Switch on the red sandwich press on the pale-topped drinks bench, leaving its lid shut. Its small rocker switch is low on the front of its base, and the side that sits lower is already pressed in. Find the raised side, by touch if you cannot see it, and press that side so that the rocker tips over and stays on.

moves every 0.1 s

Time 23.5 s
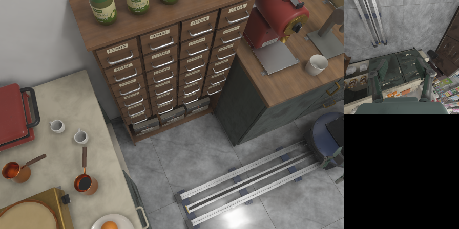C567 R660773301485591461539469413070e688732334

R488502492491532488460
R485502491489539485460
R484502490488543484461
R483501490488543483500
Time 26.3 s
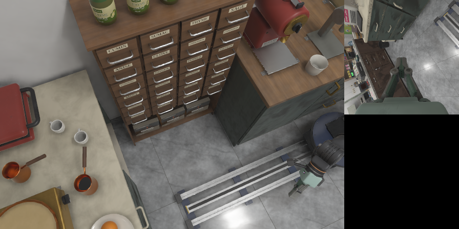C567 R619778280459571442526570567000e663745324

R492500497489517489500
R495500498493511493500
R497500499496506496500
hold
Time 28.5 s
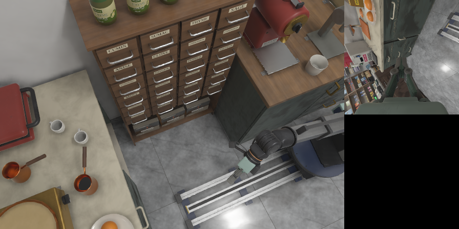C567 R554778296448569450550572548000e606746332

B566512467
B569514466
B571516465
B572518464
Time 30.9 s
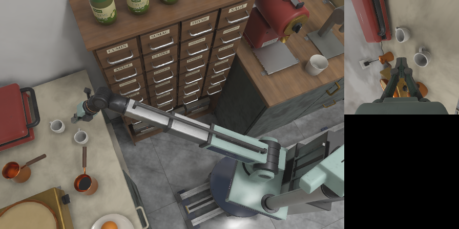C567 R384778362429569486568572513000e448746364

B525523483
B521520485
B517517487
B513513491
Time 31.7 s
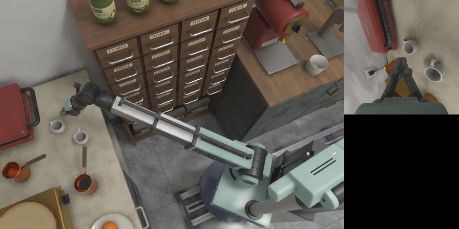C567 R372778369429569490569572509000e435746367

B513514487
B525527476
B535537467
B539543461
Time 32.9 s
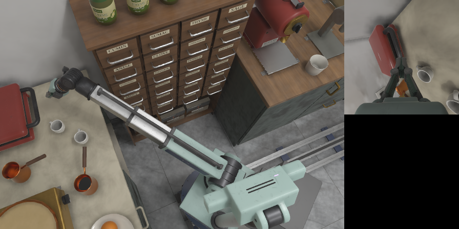C567 R351778393428569503569572497000e413746381

hold
hold
R494508505500501502500
R487518510500502505500
R477532518501504509500
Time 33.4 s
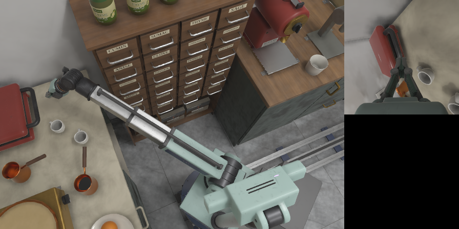C567 R350780395427568504568573497000e412749381

R470541524501505513500
R466546528502505515500
R464548529501505515500
R463547527502503515500
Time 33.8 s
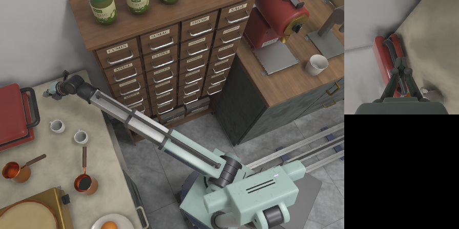C567 R340793402418557508557582495000e407768386

R461546525502502514500
R461540519502498512500
R463532513501494510500
R470521506500492507500
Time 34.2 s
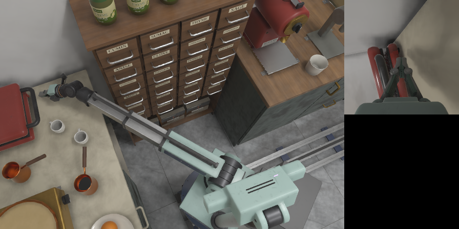C567 R325809410410542508542591496000e398787393

R478514502500493505500
R487508500
R494503499500497501500
hold
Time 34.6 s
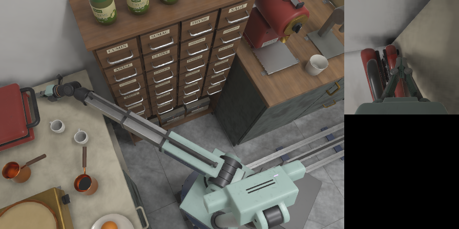C567 R319813410408538502538592499000e393792397

R500500500
hold
hold
R499500500
R497500501
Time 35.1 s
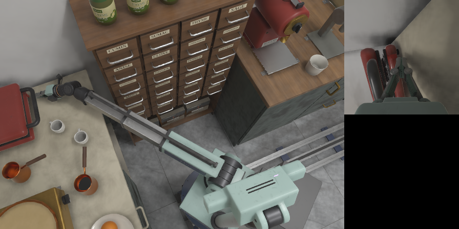C567 R319813410408538501538592499000e393792397

R495501503
R494501504
R494501504501501500500
R494501504
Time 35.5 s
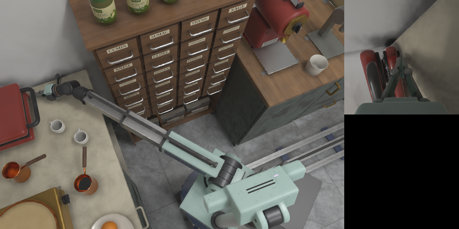C567 R317813411408538502538592499000e391792398

R494501503
R494501504
R494501503
R494501503
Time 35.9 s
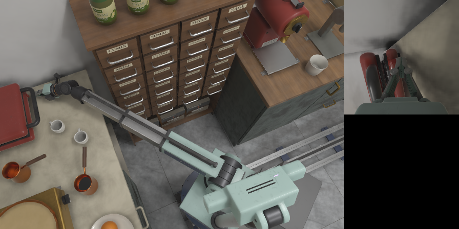C567 R315814413408538502538592499000e389793399

R494501503
R494500502
R494500501
R493500499
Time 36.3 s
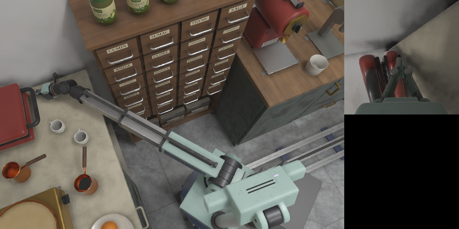C567 R313814413408538502538592499000e387793400

R494500498
R494500498
R495500498
R495500498
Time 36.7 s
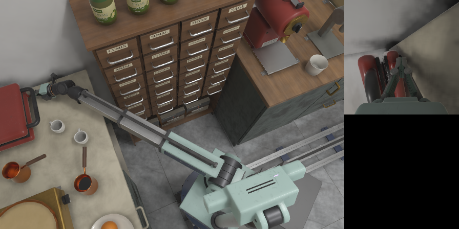C567 R311814413408538502538592499000e385793399

R496500498
R495500498
R494500498
R493500498
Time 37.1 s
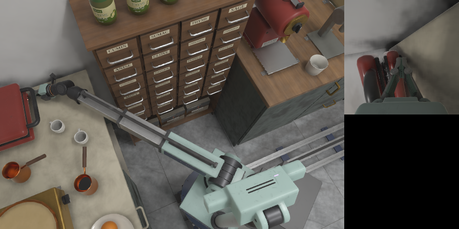C567 R310814412408539503539592500000e384793399

R500500500
hold
hold
hold
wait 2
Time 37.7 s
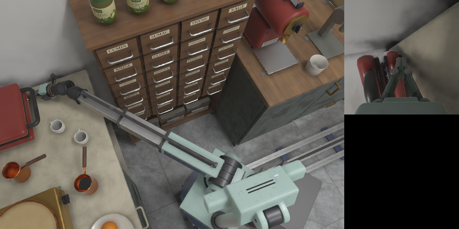C567 R310814412408539503539592500000e384793399

R507498498500501500500
R516496497500502499500
R529493495499503498500
R539491495499504496500
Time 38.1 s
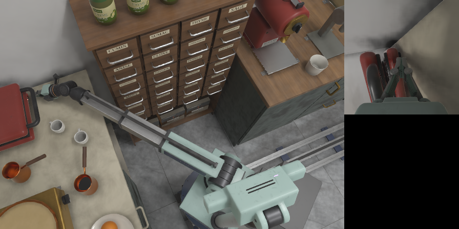C567 R316813411408540505540592498000e389792397

R546485491499503492500
R549479488499502489540
R546472484499501485540
R541468482498500482540
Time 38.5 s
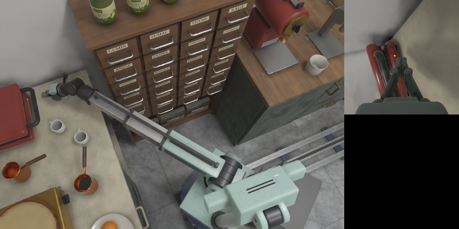C567 R333805407415552506552586496004e402781392

R534469482498499482540
R528472484498499484540
R521479487499499487540
R515484490499499490540
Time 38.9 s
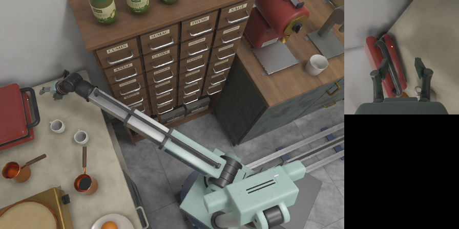C567 R342796402426567505566575495076e406764388

R508491494500499494531
hold
R500499500
hold
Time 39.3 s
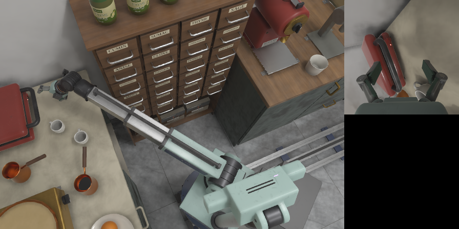C567 R344794401428569504569572496096e406760387

hold
hold
hold
hold
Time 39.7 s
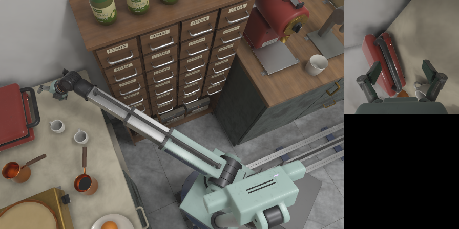C567 R344794401428569504569572496096e406760387

hold
hold
hold
hold
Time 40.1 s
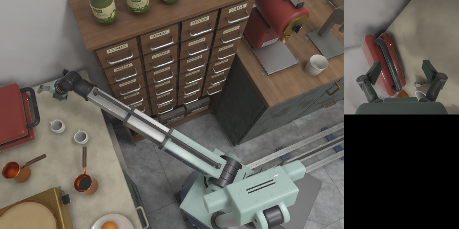C567 R344794401428569504569572496096e406760387

done
